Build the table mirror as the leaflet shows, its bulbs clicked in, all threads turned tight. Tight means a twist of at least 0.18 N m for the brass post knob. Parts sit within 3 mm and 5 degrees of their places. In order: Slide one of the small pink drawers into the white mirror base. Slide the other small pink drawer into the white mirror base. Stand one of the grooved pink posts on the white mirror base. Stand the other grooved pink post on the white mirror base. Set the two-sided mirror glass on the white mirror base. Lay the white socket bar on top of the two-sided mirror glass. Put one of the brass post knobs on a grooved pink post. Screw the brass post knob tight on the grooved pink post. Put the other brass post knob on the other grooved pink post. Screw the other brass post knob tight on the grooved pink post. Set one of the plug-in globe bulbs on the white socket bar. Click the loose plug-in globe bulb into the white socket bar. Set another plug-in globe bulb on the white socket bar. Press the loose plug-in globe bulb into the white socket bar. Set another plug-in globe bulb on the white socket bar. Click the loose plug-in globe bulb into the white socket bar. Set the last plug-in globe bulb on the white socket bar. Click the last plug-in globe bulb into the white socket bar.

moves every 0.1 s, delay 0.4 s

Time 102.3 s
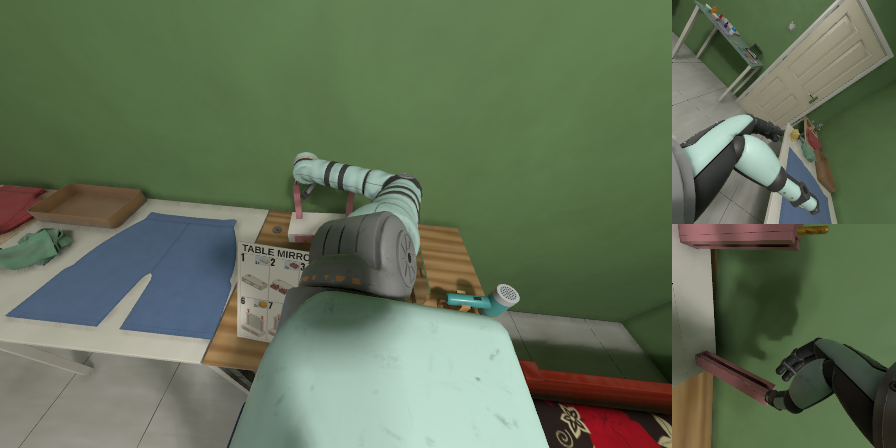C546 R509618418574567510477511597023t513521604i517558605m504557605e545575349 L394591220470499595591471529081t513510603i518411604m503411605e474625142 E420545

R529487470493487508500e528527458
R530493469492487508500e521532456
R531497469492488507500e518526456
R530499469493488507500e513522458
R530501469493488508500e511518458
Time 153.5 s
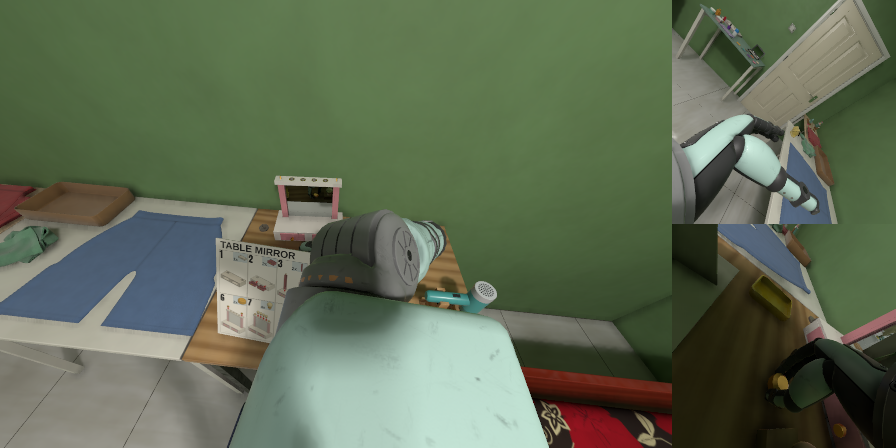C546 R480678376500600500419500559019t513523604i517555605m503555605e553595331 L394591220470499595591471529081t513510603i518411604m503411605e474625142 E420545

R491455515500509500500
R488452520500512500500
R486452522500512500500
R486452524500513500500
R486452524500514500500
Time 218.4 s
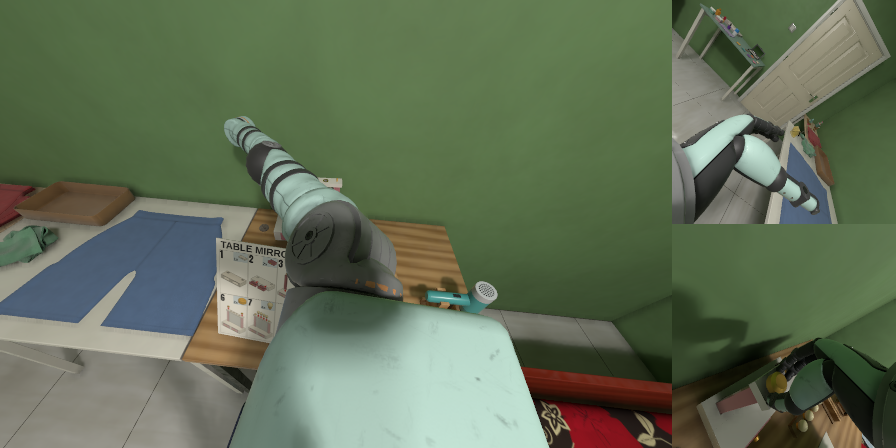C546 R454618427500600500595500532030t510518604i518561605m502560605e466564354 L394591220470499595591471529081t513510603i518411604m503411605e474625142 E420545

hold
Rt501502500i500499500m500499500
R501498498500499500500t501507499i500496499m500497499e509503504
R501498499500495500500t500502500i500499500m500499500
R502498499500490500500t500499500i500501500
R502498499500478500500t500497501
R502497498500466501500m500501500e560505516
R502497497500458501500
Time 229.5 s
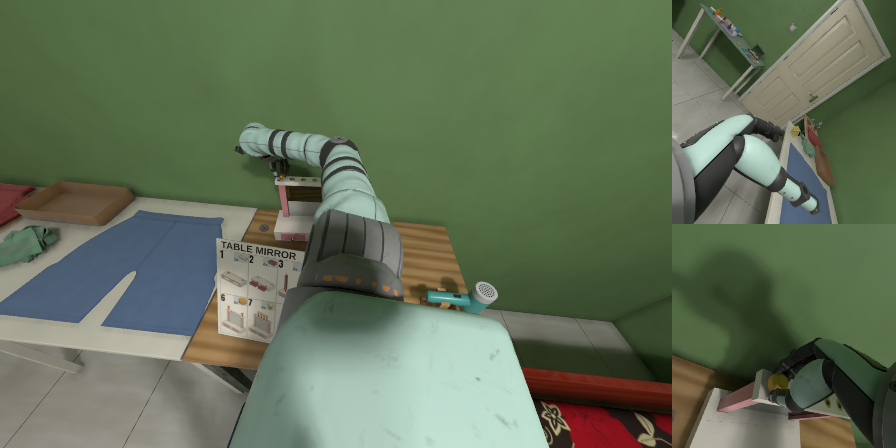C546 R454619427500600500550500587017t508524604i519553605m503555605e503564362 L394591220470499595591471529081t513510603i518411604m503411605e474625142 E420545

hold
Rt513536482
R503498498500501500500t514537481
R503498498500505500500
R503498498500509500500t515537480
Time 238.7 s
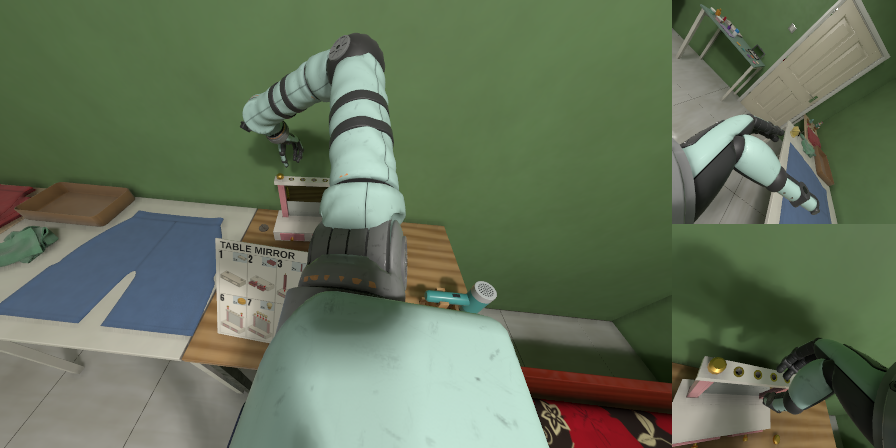C546 R469596415499600501556499583030t513518605i518561605m503561605e507517353 L394591220470499595591471529081t513510603i518411604m503411605e474625142 E420545

R527529478499488499500
R517541485499492500500
R509549492500494500500
R505551496500495500500
R503550498500496500500
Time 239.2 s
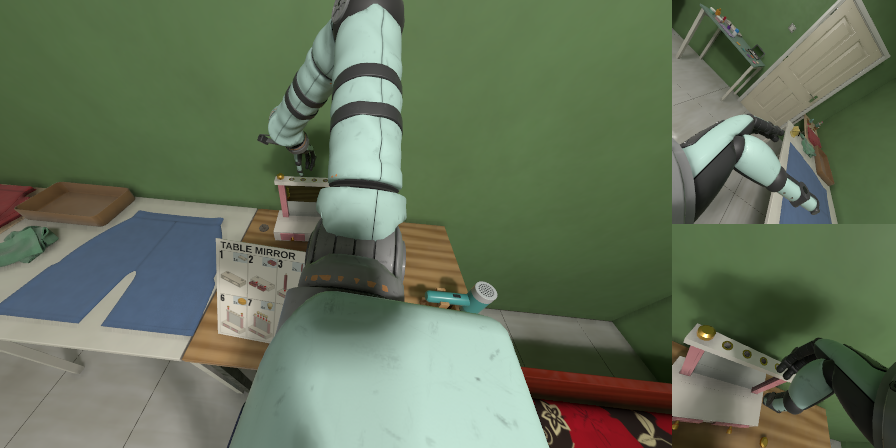C546 R481603405500600501540500592030t513518605i518561605m503561605e509506345 L394591220470499595591471529081t513510603i518411604m503411605e473625142 E420545

R503548498500497500500
R503543497500497500500
R502535497501497501500
R501523498
R501513498
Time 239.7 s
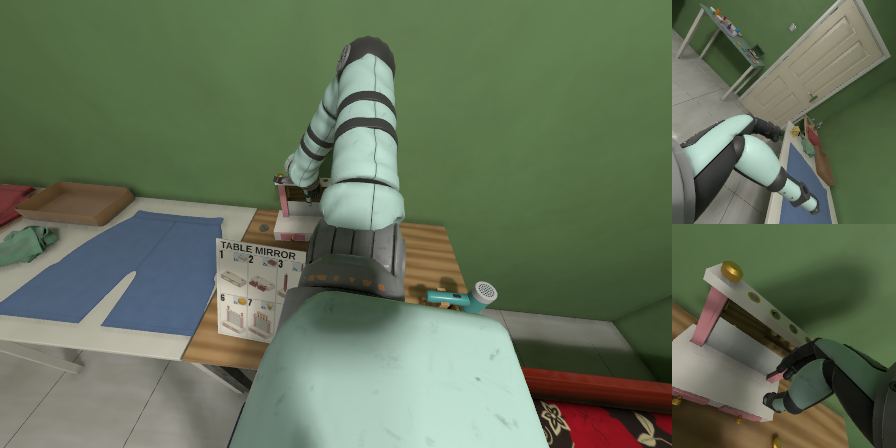C546 R485631402500600500531500595030t513518605i518561605m503561605e512526356 L394591220470499595591471529081t513510603i518411604m503411605e474625142 E420545

R500505499
R500500499
hold
hold
B499500500
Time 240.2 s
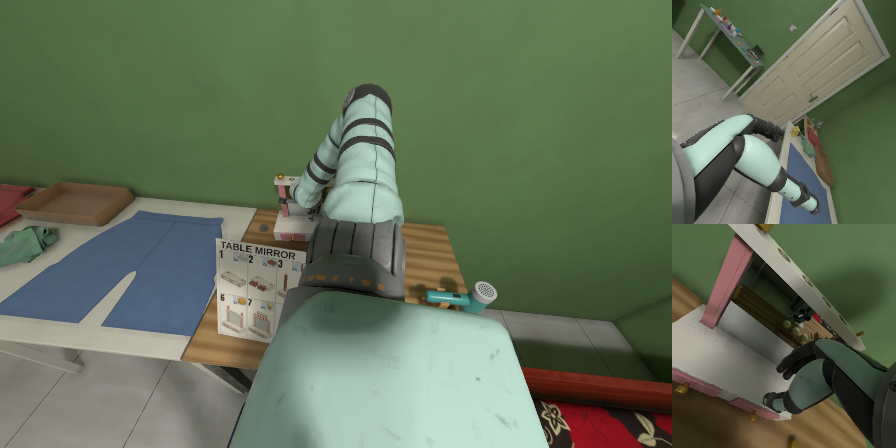C546 R485644402499600500529500596030t513518605i518561605m503561605e515538360 L394591220470499595591471529081t513510603i518411604m503411605e474625142 E420545

B491499500
B477497500
B463495500
B453493499
B449493499
B452494500
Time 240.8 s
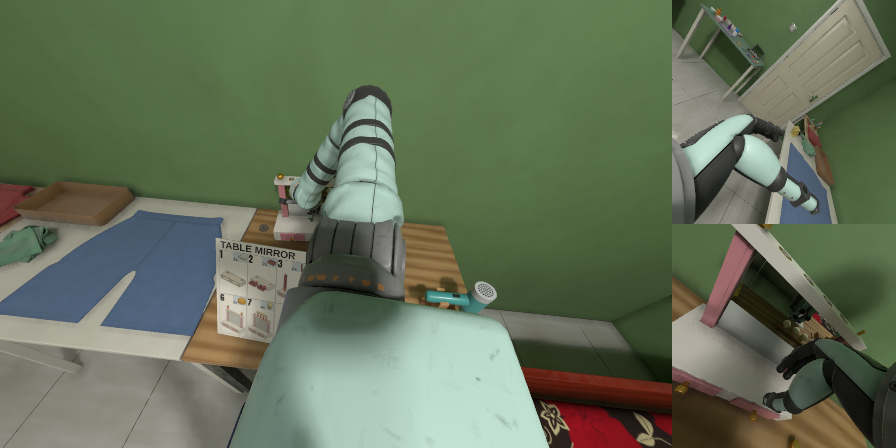C546 R486644402500600500529500596030t513518605i518561605m503561605e520538360 L395591220470499595591470529081t513510603i518411604m503411605e478625142 E420545

B462495500
B476496500
hold
hold
hold
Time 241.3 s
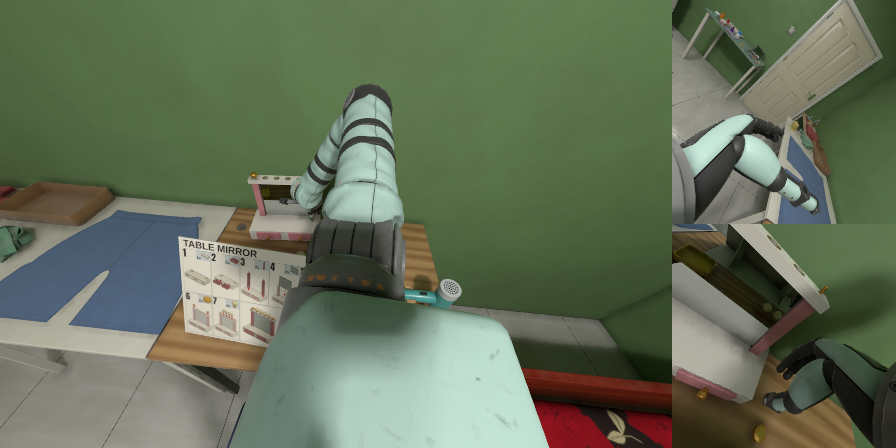C546 R484644402498600500529500596030t513518605i518561605m503561605e514538360 L393590220470498595591471529081t513510603i518411604m503411605e472625142 E420545

hold
R505497499500500500500
hold
hold
hold
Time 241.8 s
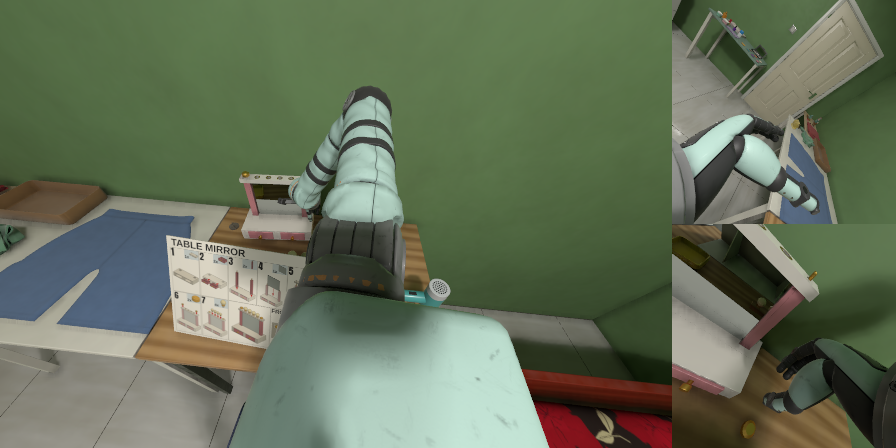C546 R486644402500600500529500596030t513518605i518561605m503561605e517538360 L394591220470499595591470529081t513510603i518411604m503411605e475625142 E420545

hold
hold
R496502495499498500500
R487510486497494500500
R476518476495490501500e504525504
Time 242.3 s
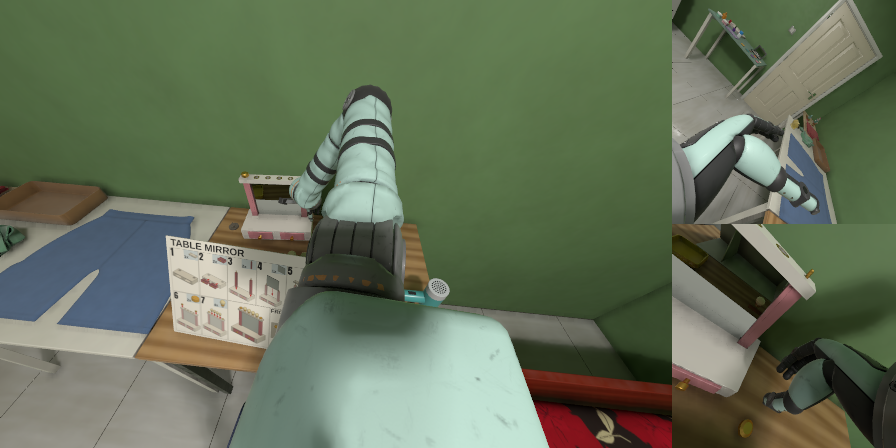C546 R485644402500600500529500596030t513518605i518561605m503561605e515538360 L394591220470499595591471529081t513510603i518411604m503411605e473625142 E420545

R465523466493486502500e510535503
R458523460492484504500e513543502
R456519459493483506500e516551497
R458511463495484507500e521553492
R466502472497487508500e526557485
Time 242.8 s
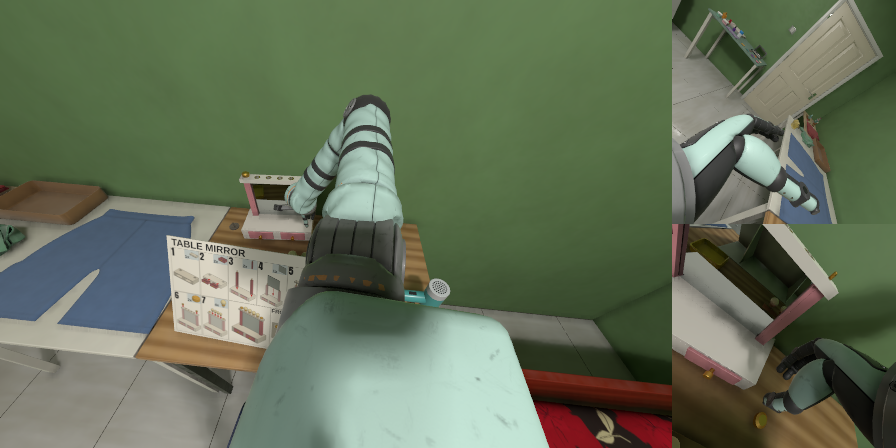C546 R479649396499600496520504598030t513518605i518561605m503561605e516544361 L394591220470499595591471529081t513510603i518411604m503411605e474625142 E420545

R479493487501491508500e532559476
R498487504504497507500e535554469
R519484518506502504500e536548463
R539485526507507500500e535543458
R555487529507510496500e532536456
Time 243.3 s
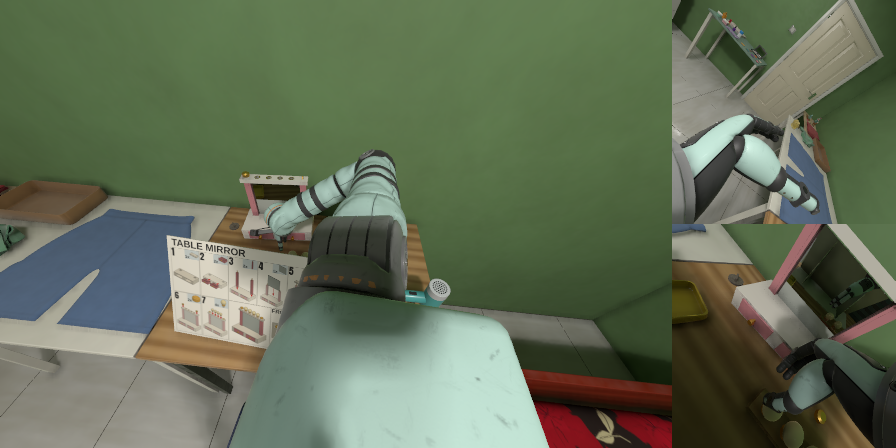C546 R455657376492598484488515598030t513518605i518561605m503561605e529578355 L394591220470499595591471529081t513510603i518411604m503411605e474625142 E420545

R564490526507511493500e527528458
R565493520506511492500e523520463
R557494513504510493500e517514470
R541495507502507494500e510509478
R522497502501504496500e504504489
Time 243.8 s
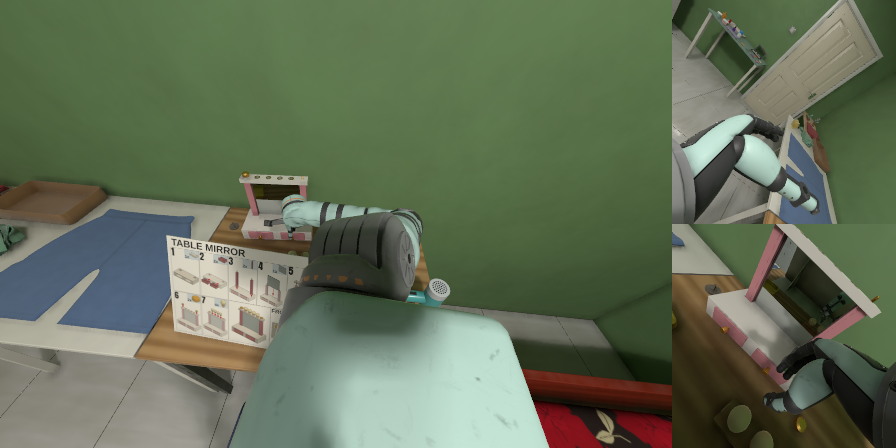C546 R473650389490599495497505600030t513518605i518561605m503561605e546599333 L394591220470499595591471529081t513510603i518411604m503411605e474625142 E420545

R507499500e501502496
hold
hold
hold
hold
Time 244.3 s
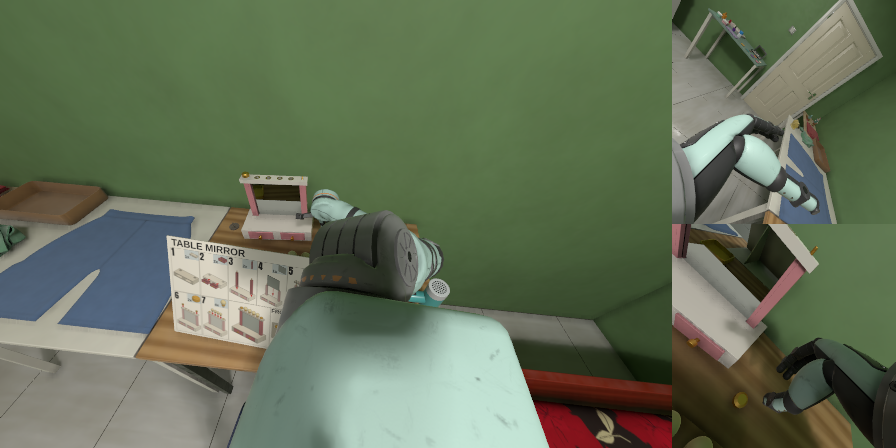C546 R495648394499600499510501599030t513518605i518561605m503561605e551603324 L394591220470499595591471529081t513510603i518411604m503411605e473625142 E420545

hold
R499498500
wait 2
R500510499t500499500i500501501m500501500
R500522499t500496500i500504501m500504500
R500529499i500504500
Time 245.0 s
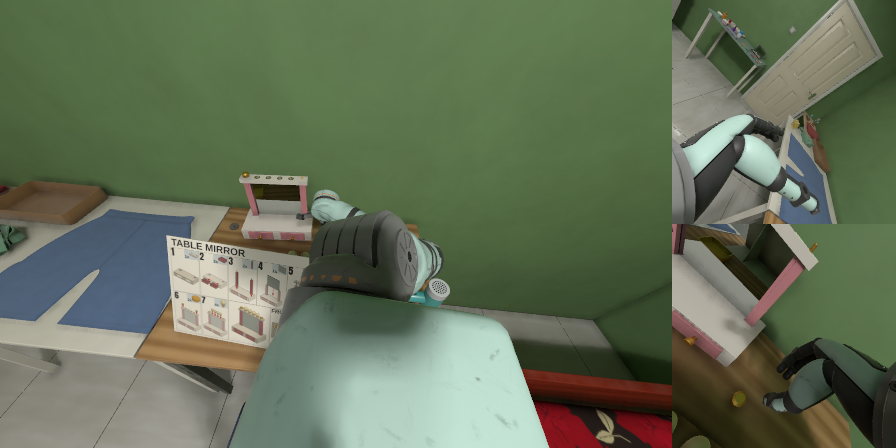C546 R495648394500600500511500599030t513518605i518561605m503561605e551603323 L394591220470499595591471529081t513510603i518411604m503411605e474625142 E420545

R500531499501500500500
R500525499
R499516499
R500508498
hold
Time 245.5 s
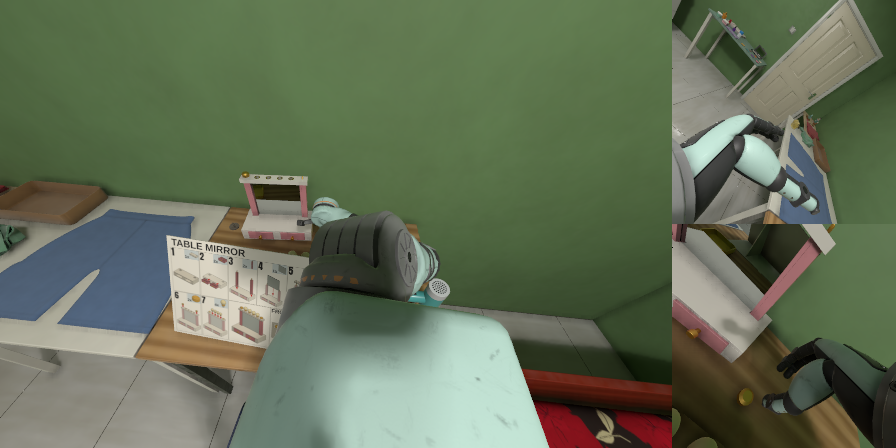C546 R495659394500600500511500599037t513515605i518564606m503564606e548607321 L394591220470499595591471529081t513510603i518411604m503411605e474625142 E420545

R500498499
hold
R500500500
R500508500
R500517500e496502502
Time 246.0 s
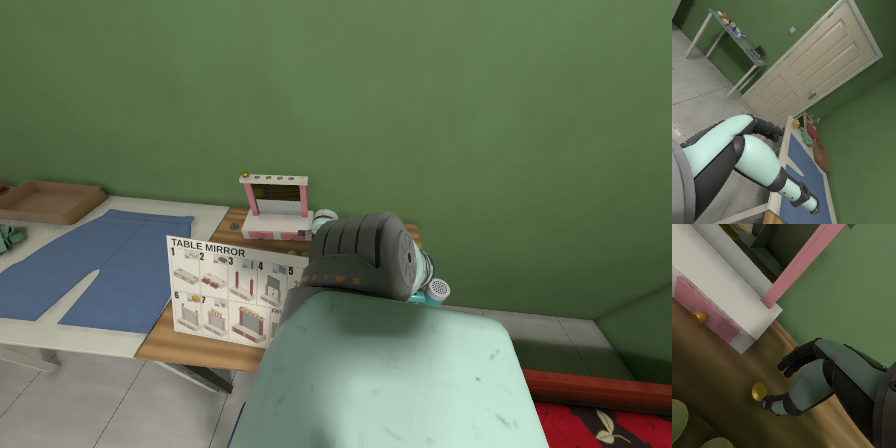C546 R495666394500600500511500599038t513514605i518565605m503565606e547608320 L394591220470499595591471529081t513510603i518411604m503411605e474625142 E420545

R500520500
R500518499
R500514499
R500510499
R499505499
R500501499
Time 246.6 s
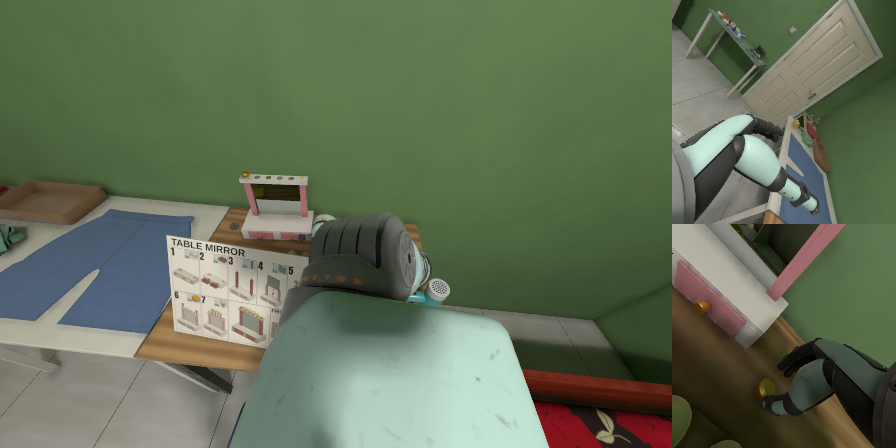C546 R495674394500600500511500599038t513514605i518565605m503565606e545610321 L394591220470499595591471529081t513510603i518411604m503411605e474625142 E420545

hold
hold
Rt500505500i500497500m500497500
Rt500507500i500495500m500494500
hold
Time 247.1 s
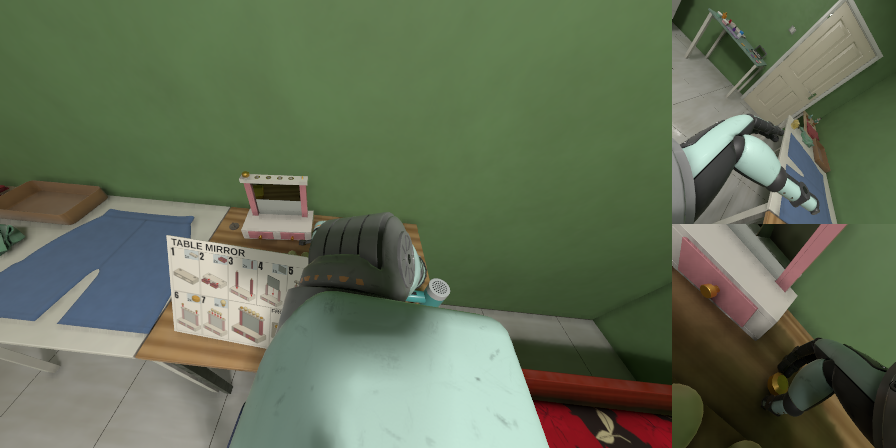C546 R495678394500600500511500599038t513514605i518565605m503565606e544611320 L394591220470499595591471529081t513510603i518411604m503411605e474625142 E420545

Rt500506500i500495500m500494500
Rt500505500i500495500m500494500
Rt500505500i500495500m500494500
Rt500501500i500499500m500499500
Rt500507498i500497499m500498499
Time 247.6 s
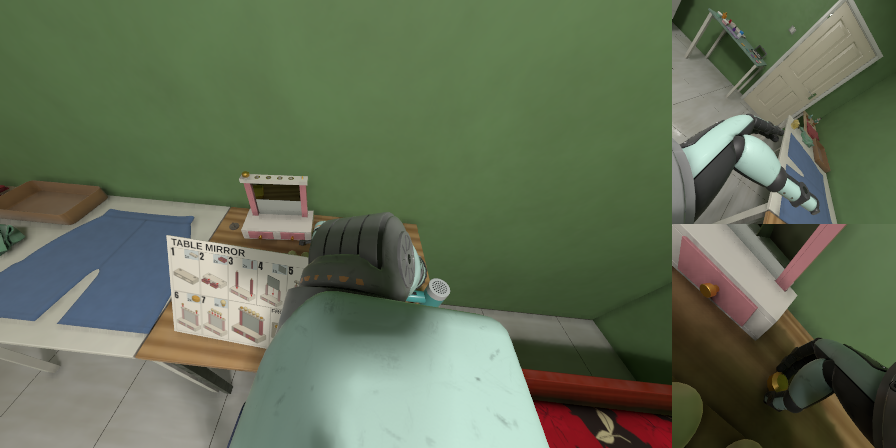C546 R495678394500600500511500599026t513521605i518560605m503559606e544611320 L394591220470499595591471529081t513510603i518411604m503411605e474625142 E420545

Rt501514496i499493498m500497498
Rt501517494i499490497m500495497
Rm501494498
Rt501516495i500489497m501493498
Rt500510497i500492498m501494498
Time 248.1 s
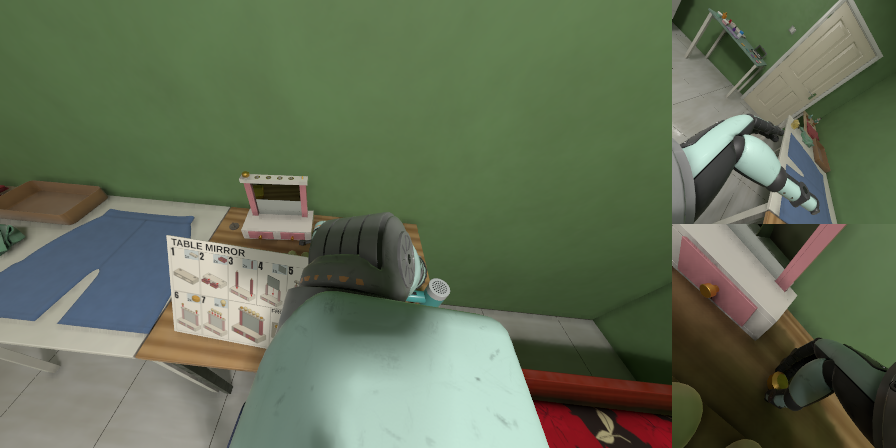C546 R495678394500600500511500599020t513523605i518557605m503556606e544611320 L394591220470499595591471529081t513510603i518411604m503411605e474625142 E420545

Rm500494498
hold
R500496500t500511497
R500488500
R500478499500499500500
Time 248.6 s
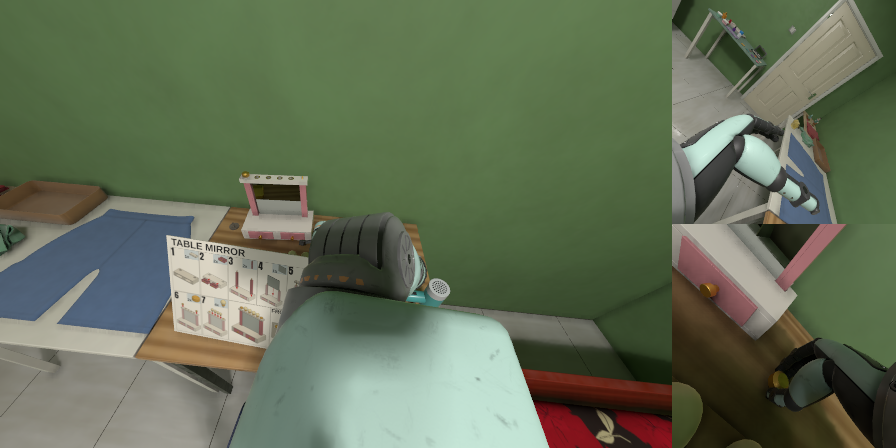C546 R495678394500600500511500599020t513524604i518557605m503556605e544611320 L394591220470499595591471529081t513510603i518411604m503411605e474625142 E420545

R498469497499497500500
R495463495500495500500
R491457491500491500500t501513496i499492498e516483506
R489452488500487500500t501515496i499491498m501494498e519478509
R487450487500485500500t501516495i499490497e518476510
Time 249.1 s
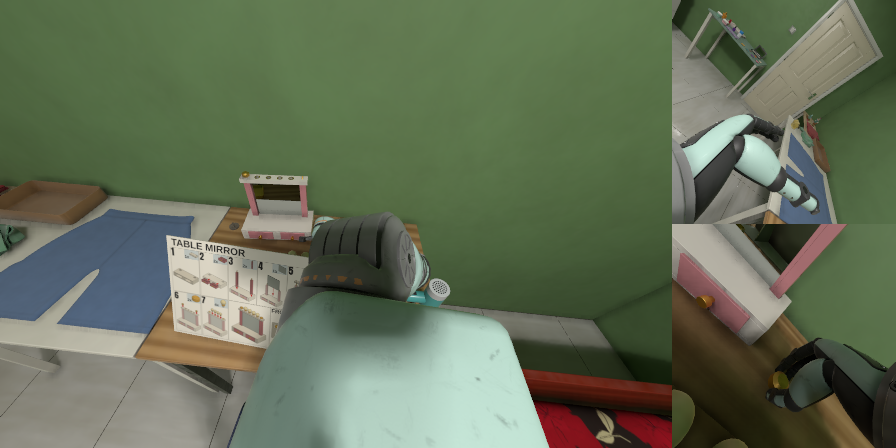C546 R495672394500600500509500600020t513524604i518557605m503556605e545610320 L394591220470499595591471529081t513510603i518411604m503411605e474625142 E420545

R486449488500484500500
R486450491499483500500m500493498
R486452496499483500500
R486456504500482500500
R487460512500482500500
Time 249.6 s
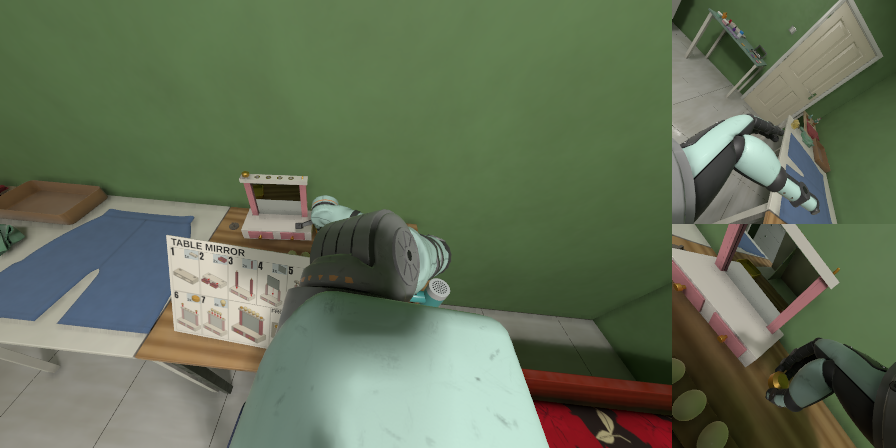C546 R489645388500600501485499599019t513524604i518556605m503556605e556597325 L394591220470499595591471529081t513510603i518411604m503411605e474625142 E420545

R488465520500482501500
R488470527500482501500
R489474533501482501500
R490477538502482500500
R490480542501482500500
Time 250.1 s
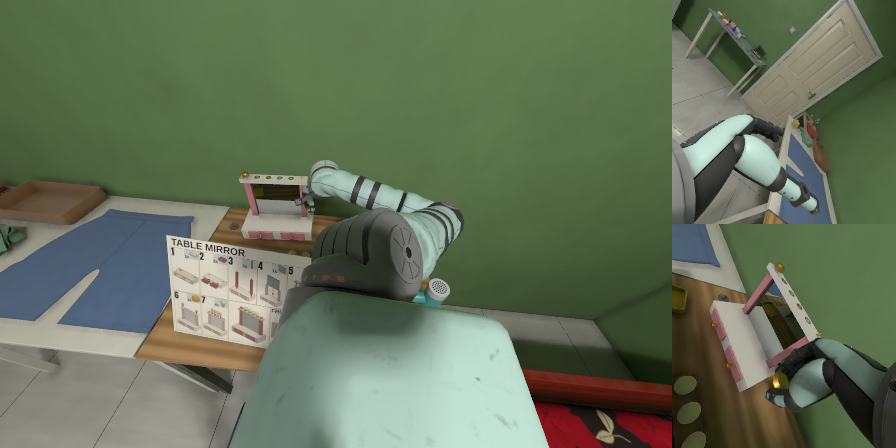C546 R482622392500600500452500588019t513524604i518556605m503555606e558581336 L394591220470499595591471529081t513510603i518411604m503411605e474625142 E420545

R490482544501482501500
R491484543502483501500
R492488539502485500500
R494500527501489500500
R497512514501493500500
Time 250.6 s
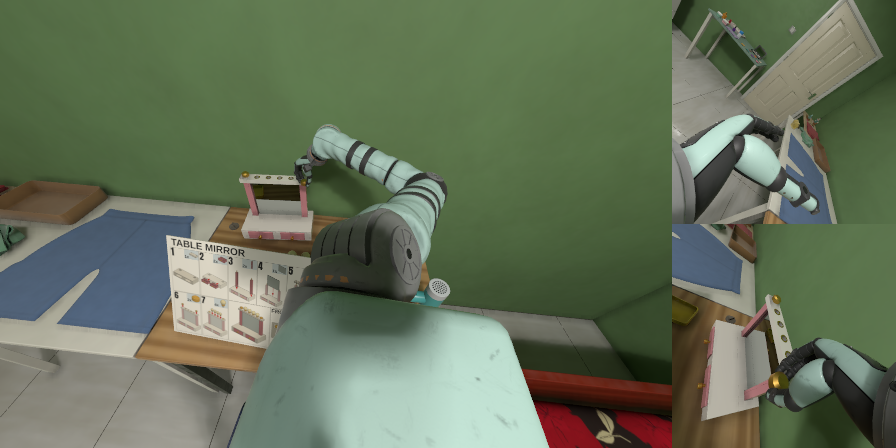C546 R476611414499600500425499566019t513524604i518556605m503555606e546573348 L394591220470499595591471529081t513510603i518411604m503411605e474625142 E420545

R499514505
R500510500
R501505499t500511497i500493498m501495498
hold
hold
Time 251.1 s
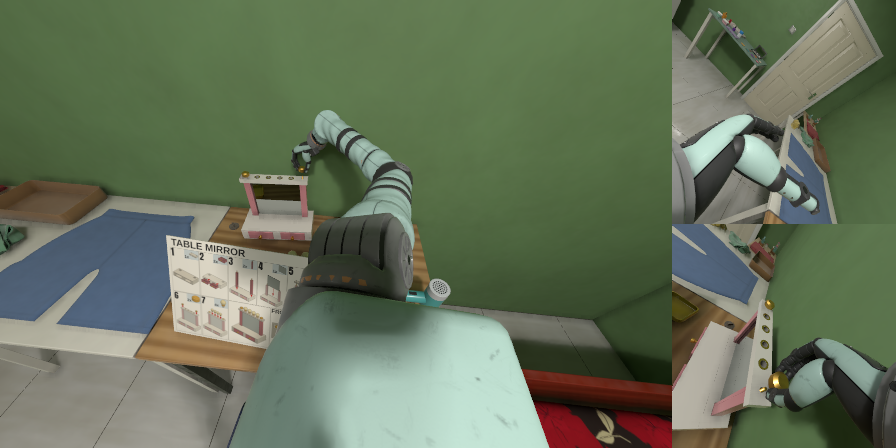C546 R474613428498600501414497552019t513524604i518556605m503555606e533574354 L394591220470499595591471529081t513510603i518411604m503411605e474625142 E420545

hold
R500499498501500500500
R500501497
R500502497501501500500
R501503498
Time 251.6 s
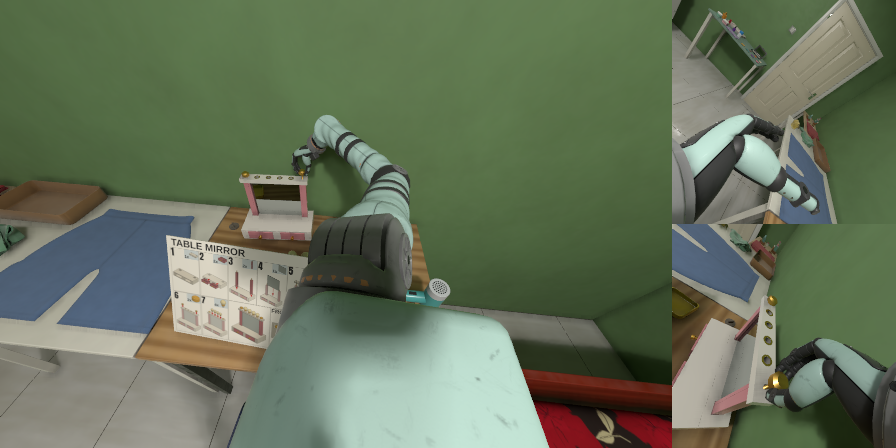C546 R474614428498600502414497552019t513523604i518556605m503555606e533575354 L394591220470499595591471529081t513510603i518411604m503411605e474625142 E420545

R501503499
R500503499
R500503499
R500503499
R500502499
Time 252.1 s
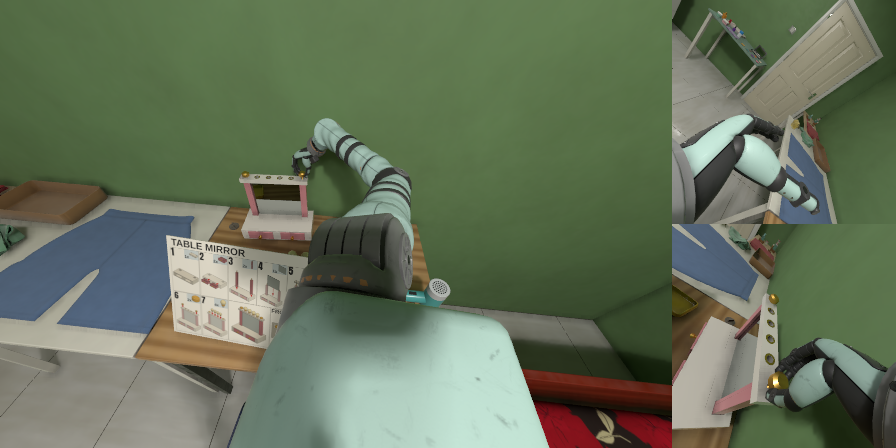C546 R474616427498600503415497552019t513523604i518556605m503555605e533577354 L394591220470499595591471529081t513510603i518411604m503411605e474625142 E420545

hold
Rt500513497i499492498m500494498
R500498499t501516496i499491498
hold
hold
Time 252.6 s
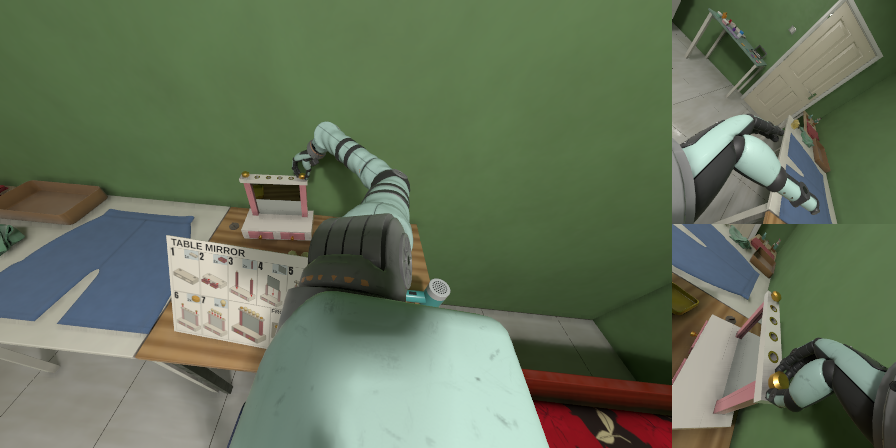C546 R474618427498600503415497552019t513524604i518556605m503555605e533578354 L394591220470499595591471529081t513510603i518411604m503411605e474625142 E420545

Ri499490497m501493497
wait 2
R500499499501508499500
R500499499501518499500
R500499498500532500500t501516495
R500499499500546500500
R499499499500552501500e495490505
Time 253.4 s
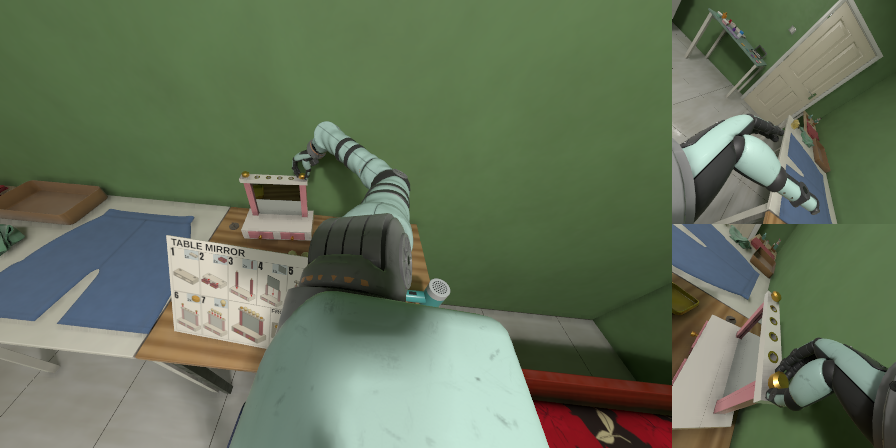C546 R474618427498600503416497554019t513524605i518556605m504555605e534577353 L394591220470499595591471529081t513510603i518411604m503411605e474625142 E420545

R498499499500553501500
R499499500500554500500
R499499501500554500500
R499499501501553500500
R500499501500553500500
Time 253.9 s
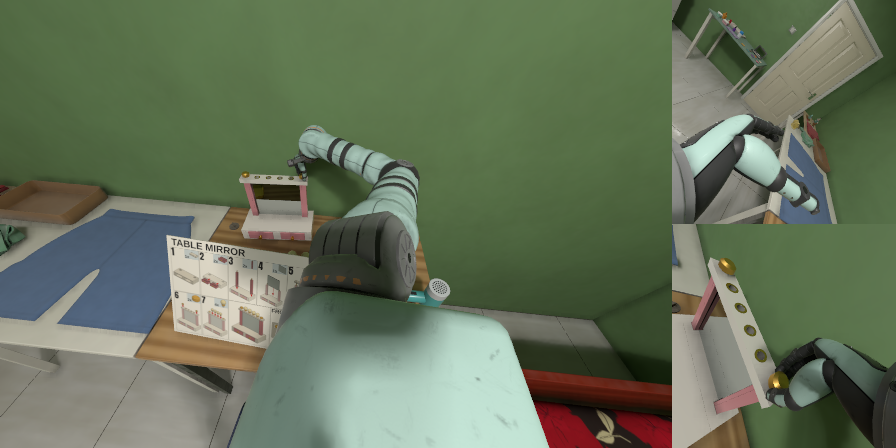C546 R474618427501600503476497597019t512524605i518556605m504556605e534571355 L394591220470499595591471529081t513510603i518411604m503411605e474625142 E420545

R500499500500554500500
R500499500500552499500
R500499499500542499500t503517495
R500499498500530500500
R501499497500516500500
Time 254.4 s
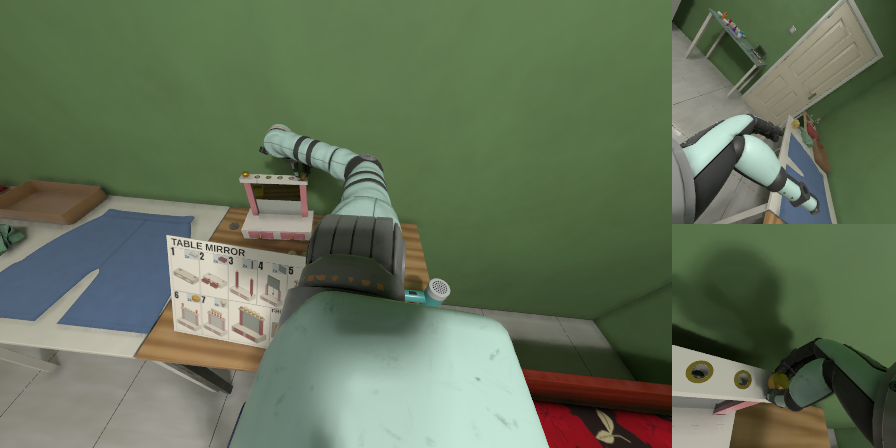C546 R474618428503600501570497571019t512524605i518556605m504555605e508574360 L394591220470499595591471529081t513510603i518411604m503411605e474625142 E420545

R501499497
hold
hold
Rt502513496i499493498m500495498
R500499499500498500500t501504499i500498499m500498499
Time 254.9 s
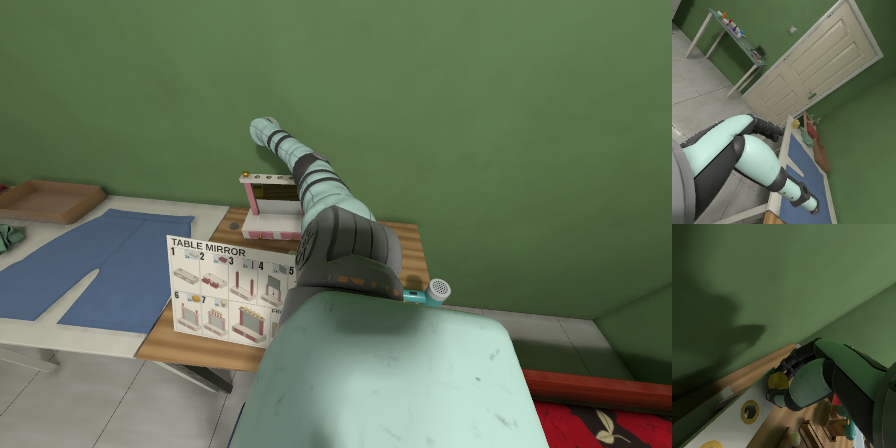C546 R474618428504600499598496521019t513523605i518556605m504555605e488572359 L394591220470499595591471529081t513510603i518411604m503411605e474625142 E420545

R500499499500495500500t500499500i500501500m500501500
R501499499500490501500t500498500i500501500m500501500
R501498499500473501500t500498500i500501500m500502500
R501498498500457500500t500498500i500502500m500502500
R502498496500450500500t500497500i500502500m500503500
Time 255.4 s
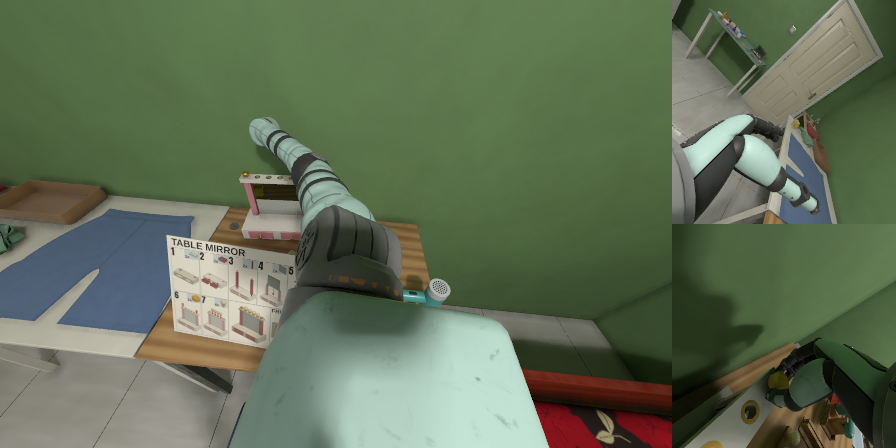C546 R474618428504600499597496524020t513523604i518557605m503556605e489573360 L394591220470499595591471529081t513510603i518411604m503411605e474625142 E420545

R502497496500448500500i500501500e557491498
R501497497499448500500t499498500i500499500m500501500e551493493
R500497498499448501500t499498500i500499500
R501498499500448501500t499499500
R502497499500448501500
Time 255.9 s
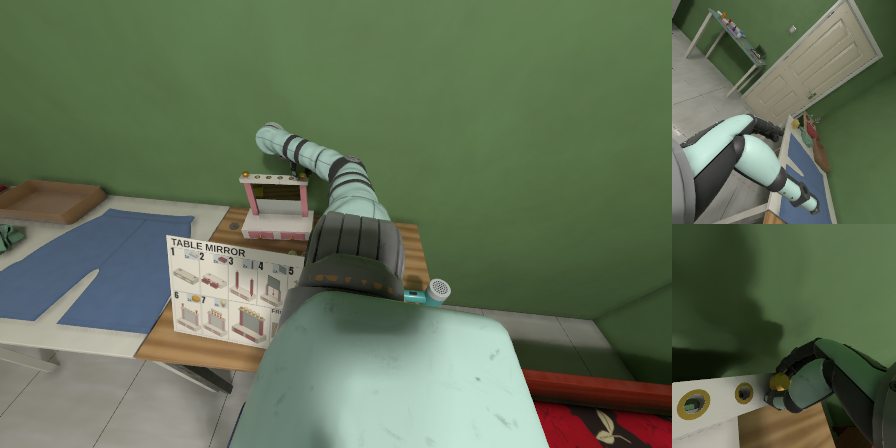C546 R474619428504600502561496579027t513520605i518560605m503559605e518572359 L394591220470499595591471529081t513510603i518411604m503411605e474625142 E420545

R502497499500448501500
R502497500501448501500
R502497501501448501500
R502498501500450501500
R500498500500459501500
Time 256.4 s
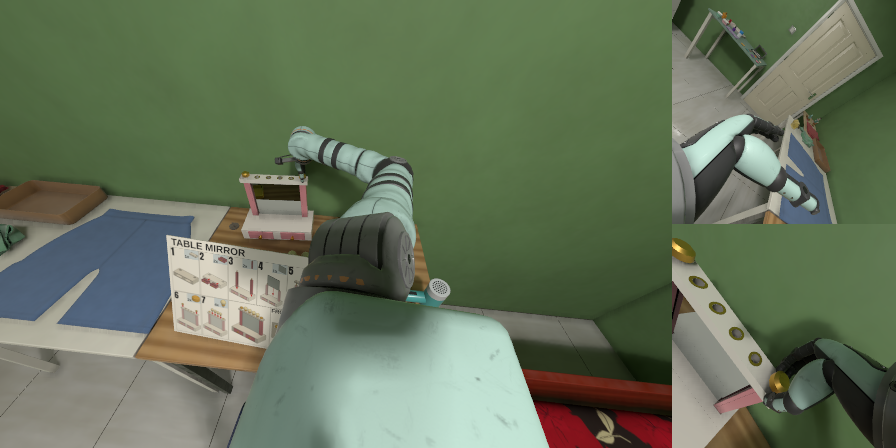C546 R473618427502600502467498594029t512518605i518559605m503560605e537571354 L394591220470499595591471529081t513510603i518411604m503411605e474625142 E420545

R499498499501470501500
R500497499501484500500
hold
R501498498500500500500i500501500
hold
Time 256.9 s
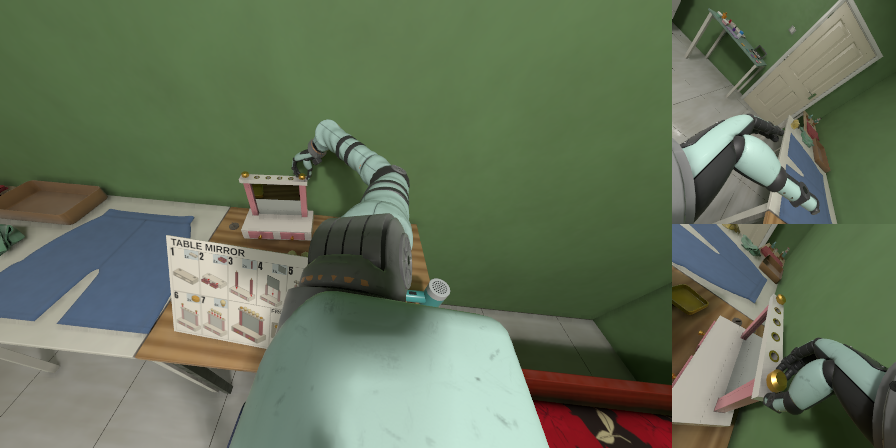C546 R474618427497600503406497535029t512518605i518559605m503560605e529576355 L394591220470499595591471529081t513510603i518411604m503411605e474625142 E420545

Rt500503500i500498500m500497500
R499499500499500498500i500499500m500499500
R499498501498501497500t501509498i499495499m500497499
R500498501498505498500t501515496i499491498m500495498
R500498499499511499500t502518494i499488497m500494498
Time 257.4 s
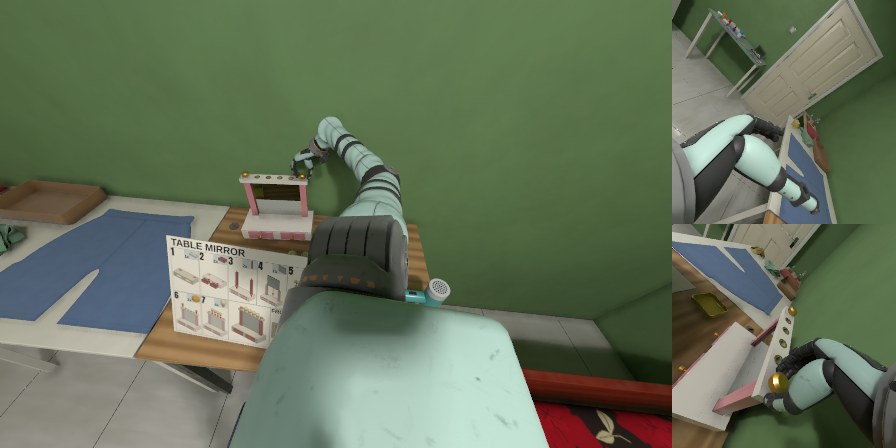C546 R474618427497600503404496527029t512518605i518560605m503560605e527576356 L394591220470499595591471529081t513510603i518411604m503411605e474625142 E420545

R500498499500527499500t502516495
R501498499501543500500i500489497m500495499
R501498498501550500500e523480496
R501498498500552500500i499488497
R500498499500552501500
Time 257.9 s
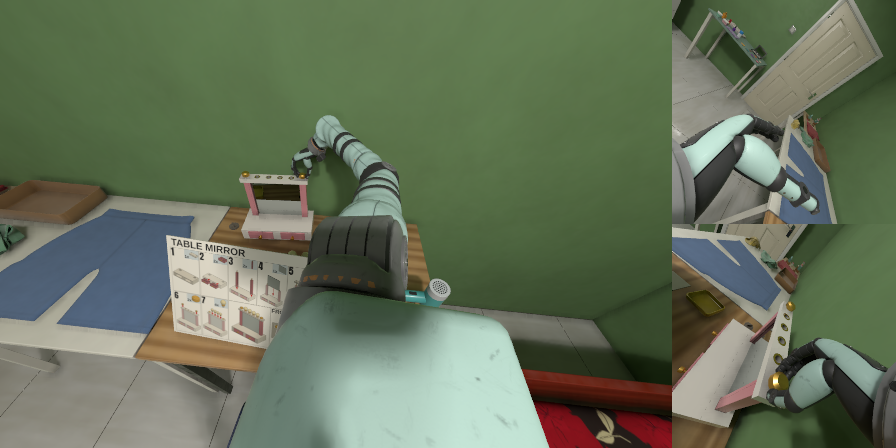C546 R474618428500600500406500535020t512524604i518557605m503557604e528575356 L394591220470499595591471529081t513510603i518411604m503411605e474625142 E420545

R500498499500552501500
R501498499500552500500
R501498500500552500500
R501498500501553500500
R502498499500553500500
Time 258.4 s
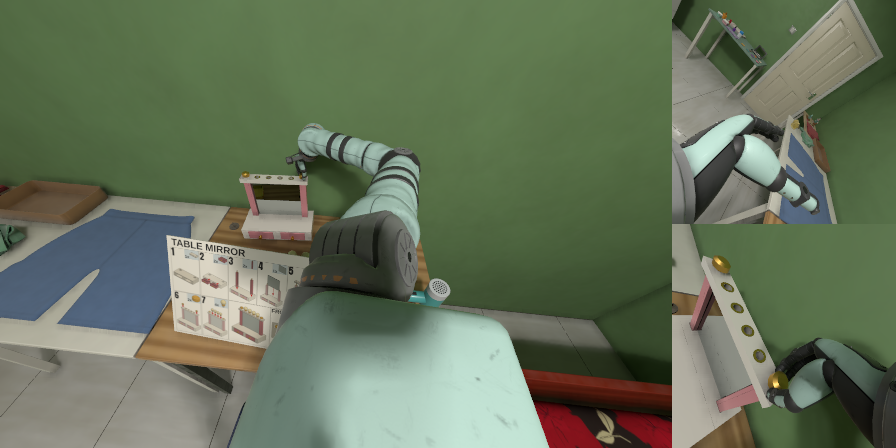C546 R474618428501600499479501598019t513524604i518557605m503556605e533563357 L394591220470499595591471529081t513510603i518411604m503411605e474625142 E420545

R502498499500552500500
R502498499500549499500
R501498498500540499500t500516496i500490497m501497499
R501498498501529499500
R501498498501515500500t500515496i499492497m501498499
